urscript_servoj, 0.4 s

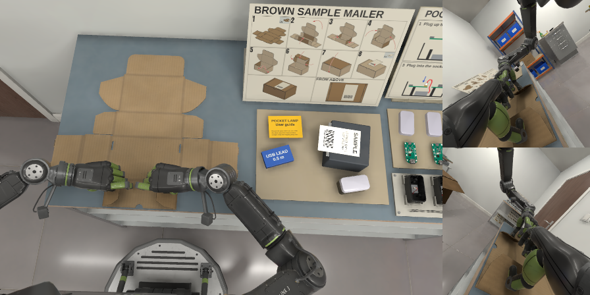R joints 20 40 -41 108 100 -52 -65, 352 -31 39, 1 52 -86, 1 86 52, 29, tips 16 16 107, 16 77 108, 6 43 74, -10 40 66, -21 39 60. L joints 31 49 -57 107 116 -44 -75, 352 52 40, 0 -52 -85, 1 85 -52, 30, tips 16 -15 107, 16 -78 107, 6 -43 74, -10 -40 66, -22 -39 60. Torso joints 416. Base. Camera 164 -228 1014, 31 1 -95, 3 -100 0
servoj([0.3437, 0.6968, -0.7239, 1.8903, 1.7439, -0.9055, -1.1298]) # right
rq_move(177) # right
set_thumb([0.016, 0.016, 0.107]) # right
set_index([0.016, 0.077, 0.108]) # right
set_middle([0.006, 0.043, 0.074]) # right
set_ring([-0.010, 0.040, 0.066]) # right
set_little([-0.021, 0.039, 0.060]) # right
servoj([0.5490, 0.8602, -1.0011, 1.8647, 2.0275, -0.7697, -1.3020]) # left
rq_move(174) # left
set_thumb([0.016, -0.015, 0.107]) # left
set_index([0.016, -0.078, 0.107]) # left
set_middle([0.006, -0.043, 0.074]) # left
set_ring([-0.010, -0.040, 0.066]) # left
set_little([-0.022, -0.039, 0.060]) # left
set_torso([0.416])
set_base([0.000, 0.000, 0.0000])

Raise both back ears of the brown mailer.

servoj([0.5825, 0.7766, -0.7731, 1.9147, 1.6605, -1.0575, -0.8794]) # right
set_thumb([0.016, 0.015, 0.106]) # right
servoj([0.7887, 0.9138, -1.0491, 1.8800, 1.8927, -0.9157, -1.0281]) # left
rq_move(177) # left
set_thumb([0.016, -0.016, 0.107]) # left
set_little([-0.021, -0.039, 0.060]) # left
